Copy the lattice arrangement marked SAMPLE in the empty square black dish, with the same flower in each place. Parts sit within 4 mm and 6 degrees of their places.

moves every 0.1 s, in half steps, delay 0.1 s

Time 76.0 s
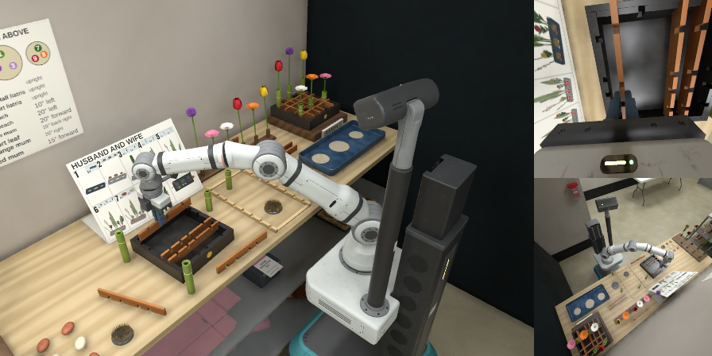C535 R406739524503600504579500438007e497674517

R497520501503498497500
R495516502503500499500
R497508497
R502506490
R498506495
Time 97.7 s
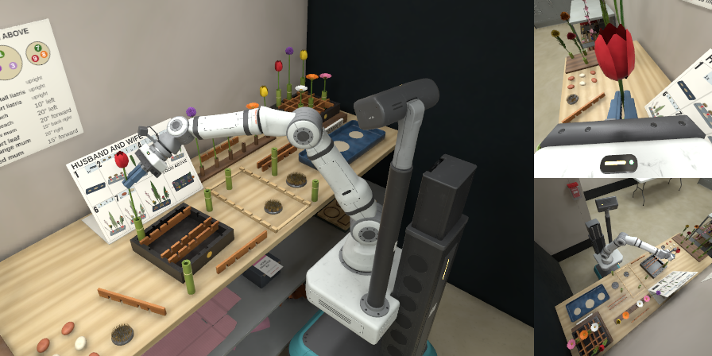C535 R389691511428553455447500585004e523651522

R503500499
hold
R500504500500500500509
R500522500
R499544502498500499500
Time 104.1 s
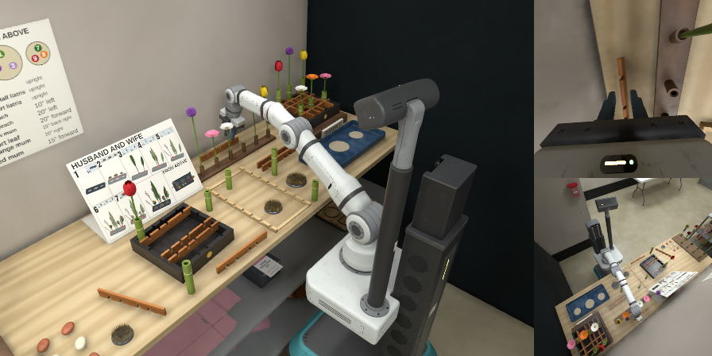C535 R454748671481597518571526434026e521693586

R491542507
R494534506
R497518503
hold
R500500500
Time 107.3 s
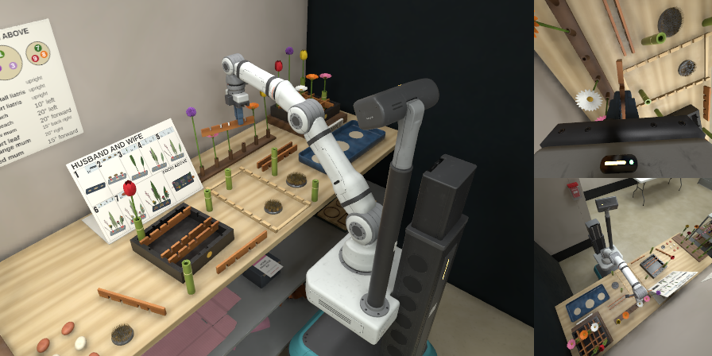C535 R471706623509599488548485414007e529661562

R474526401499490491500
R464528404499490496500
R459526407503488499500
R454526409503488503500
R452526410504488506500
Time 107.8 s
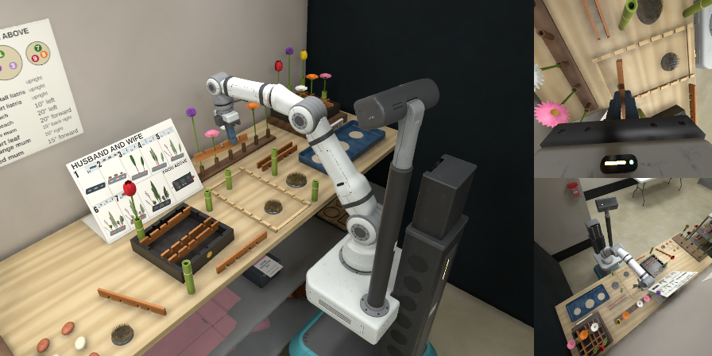C535 R463713598516598491555483419007e528654547

R451528412504488506500
R449528411504488506500
R449526411504488506500
R449526411504488506500
R449526411502488505500
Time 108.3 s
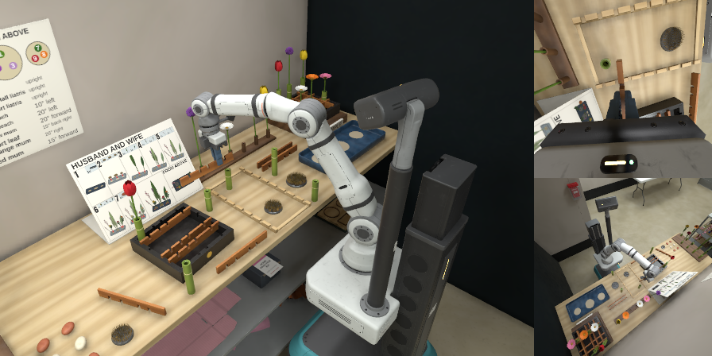C535 R450720575513599496564489424007e526652536

R449528411502488507500
R451528412502488507500
R452528410504488506500
R450526410504488506500
R450528410504488508500
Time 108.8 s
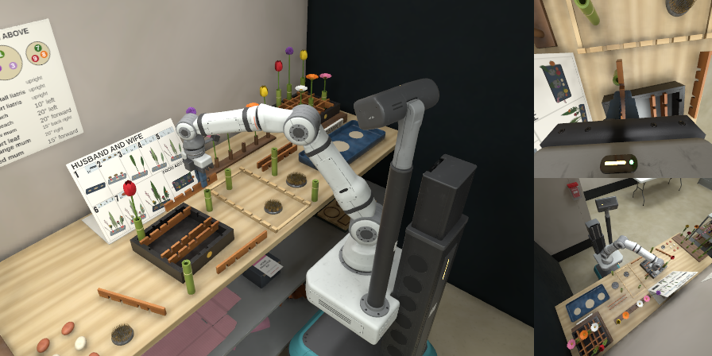C535 R437727552508600501573495431007e520654527

R449528411502488507500
R452530417502488507500
R464538440501492504500
R483542466501496503500
R494530487
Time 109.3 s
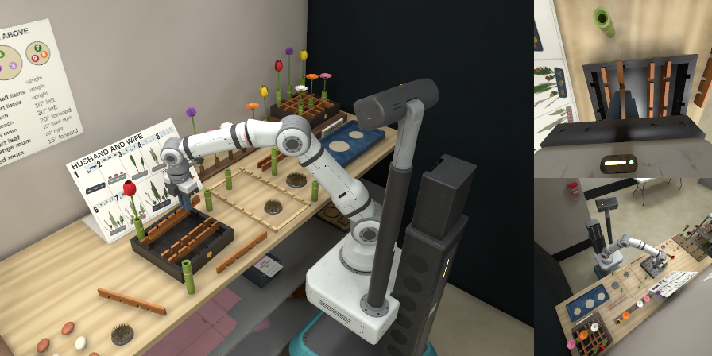C535 R426736533503600504579500438007e514657520

R498512495
hold
hold
hold
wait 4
R512496513
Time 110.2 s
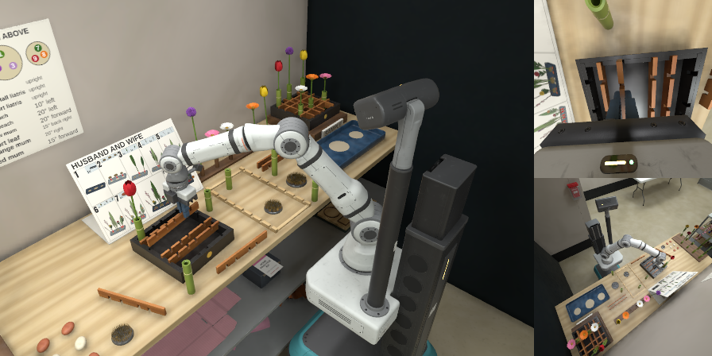C535 R425738532503600504579500439007e514658520

R524494528
R528492534498500499500
R524494528
R514498514
hold
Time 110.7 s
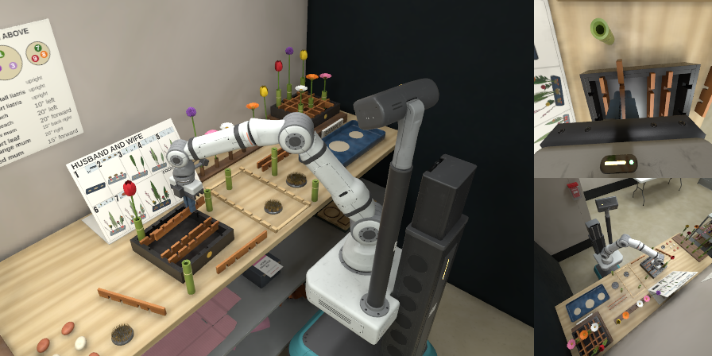C535 R431737538503600503579499439007e518655522

R500500500
hold
hold
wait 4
R488502485
R477504470502502501500
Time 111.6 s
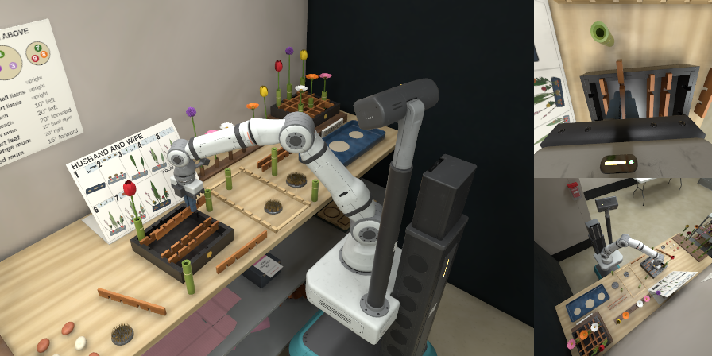C535 R430737537503600503579499439007e517655522

R474504465
R479502471
R489500483
hold
hold
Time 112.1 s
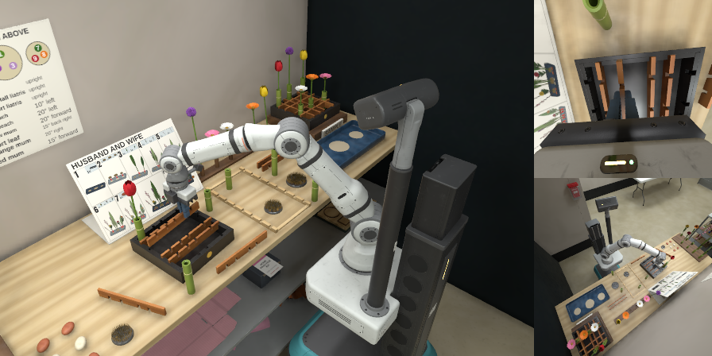C535 R426738531503600504578500438007e514657520

hold
hold
R500500500
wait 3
R500508500
R500516500
R497518501
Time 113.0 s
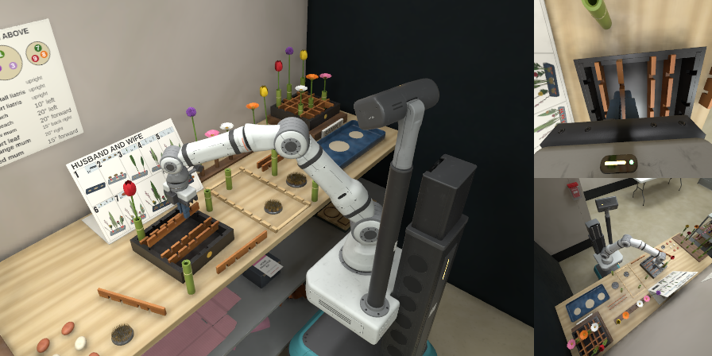C535 R426740532503600504578500438007e514658520

R495512502501500498500
R497506497
R501506492
R498508495500500500500
R495510502
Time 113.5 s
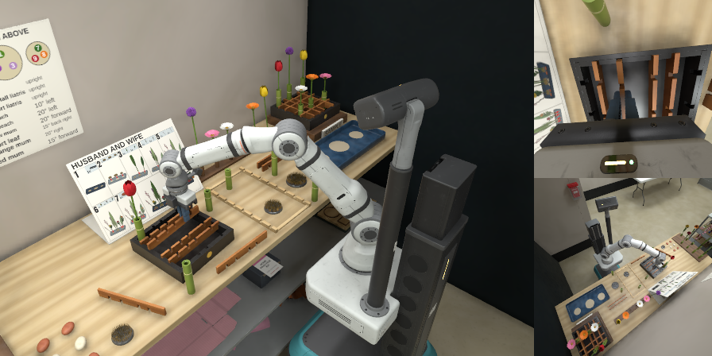C535 R425742531504600504578500438007e512659520

R498514499
R504514495499500502500
R503516497
R497518501495500502500
R499520502495500502500
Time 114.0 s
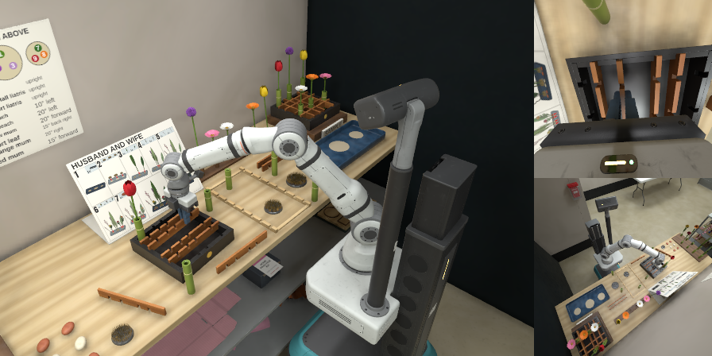C535 R425746531502600502579499438007e512659520

R500518500494500504500
hold
R500504500
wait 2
R500504500500500500514
hold
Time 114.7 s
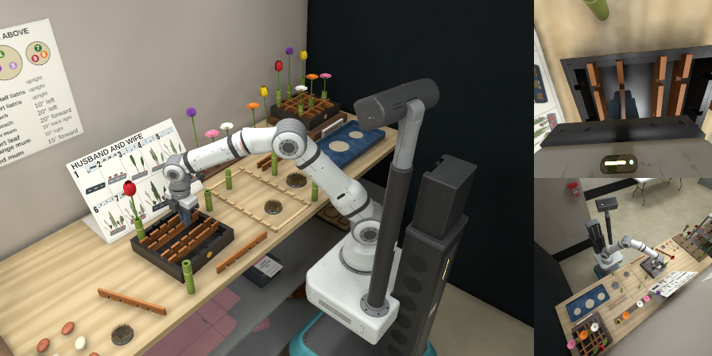C535 R425748531501600500579500438007e512659521

hold
hold
hold
hold
R500474500
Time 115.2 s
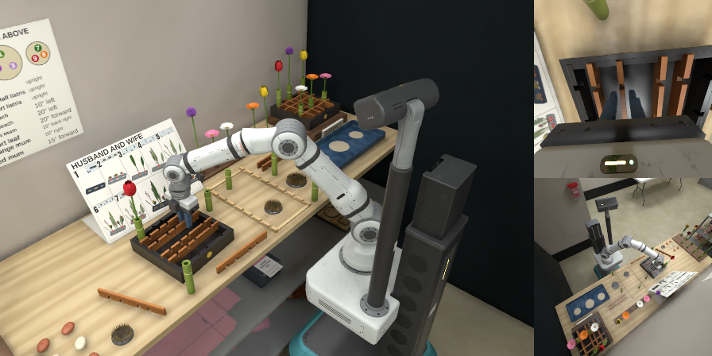C535 R425748531501600500579500438021e512659521

R503448499499498502504
R506426496497492501500
R511426493497480501500
R519450488495458502500
R528474480490438505500
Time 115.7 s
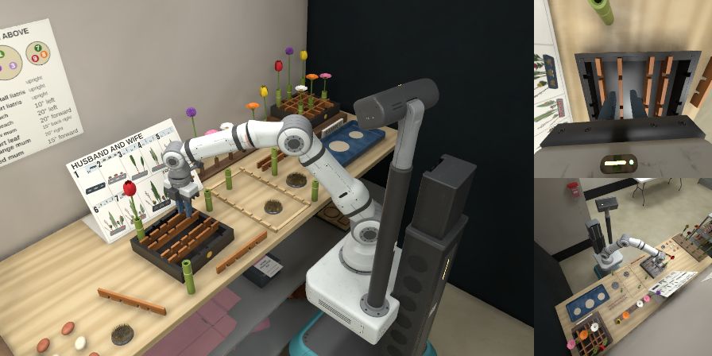C535 R428733529499600497590500456025e518654520

R535494479488428504500
R535502479488426504500
R536504477489426502500
R538504478488428498500
R538502478489428496500
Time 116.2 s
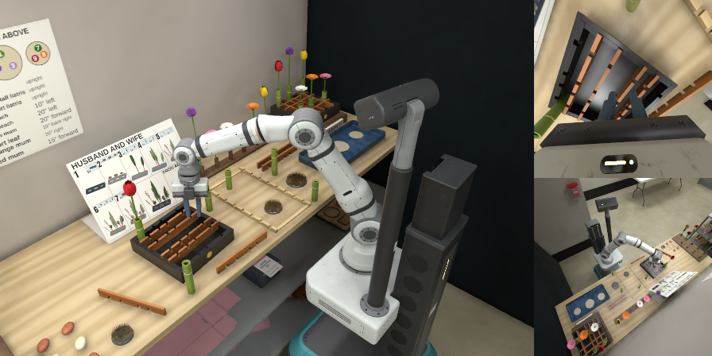C535 R436733524502599487599500514025e524650520

R539502480487426495500
R540504478488426493500
R539504480489426494500
R539502480490426492500
R540502483491426490500
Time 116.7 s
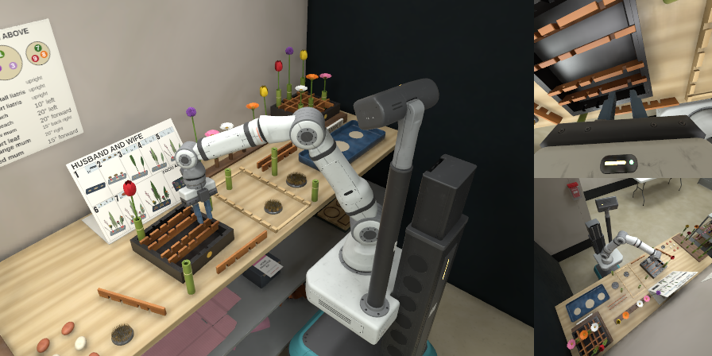C535 R448734518519597483565500576025e525650519

R540504483493428489500
R540504483496428488500
R541502485496426488500
R539502486498426487500
R539502486500428487500
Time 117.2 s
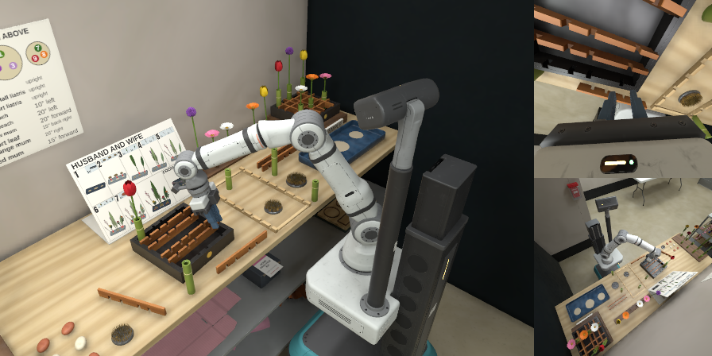C535 R458735515536593498506500600025e525650515

R539502486501428485500
R538502488503426486500
R534502489505426487500
R534502489506428489500
R531508490506432489500
